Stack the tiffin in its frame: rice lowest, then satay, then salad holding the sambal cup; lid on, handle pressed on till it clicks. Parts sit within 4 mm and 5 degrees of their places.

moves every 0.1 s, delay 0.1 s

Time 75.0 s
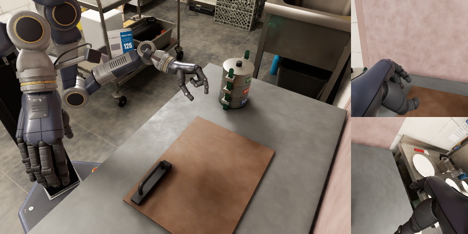C544 R443605330500600500517500401096t515488623i521606624m504606625r487607622l472604602e372548315 L515639416537562431412548496023t515480624i515427625m507457574r490460566l478461560e404649434

L464517461506509490500
L465516461506509490500
L465516461505510489500
L464517461505509489500
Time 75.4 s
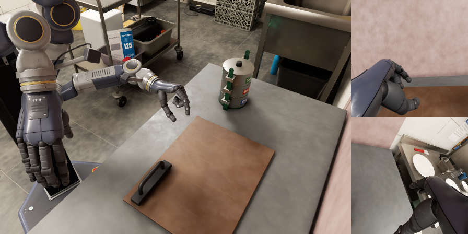C544 R443605330500600500517500401096t515488623i521606624m504606625r487607622l472604602e372548315 L500646399538562431422561511023t515480624i515427625m507457574r490460566l478461560e387643425

L464517461506509490500e472483492
L465516462506509490500e476485494
L466516463505509489500e479486497
L470514467505508491500e484489499
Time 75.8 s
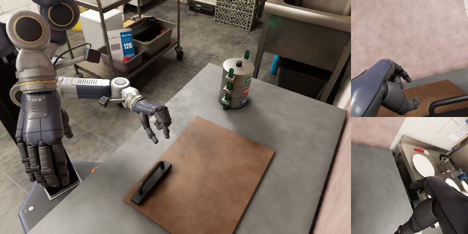C544 R443605330500600500517500401096t515488623i521606624m504606625r487607622l472604602e372548315 L485653382538561431434571526023t515480624i515427625m507457574r490460566l478461560e374636421

L477510476504506493500
L486506486502504496500
L494503494
hold
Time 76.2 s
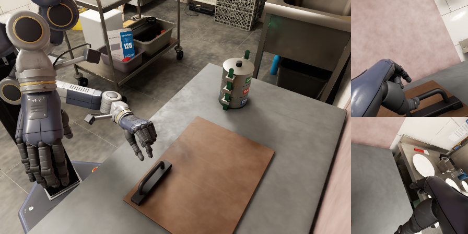C544 R443605330500600500517500401096t515488623i521606624m504606625r487607622l472604602e372548315 L475658370539561431445575536023t515480624i515427625m507457574r490460566l478461560e368632421

hold
hold
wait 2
L500499502
hold
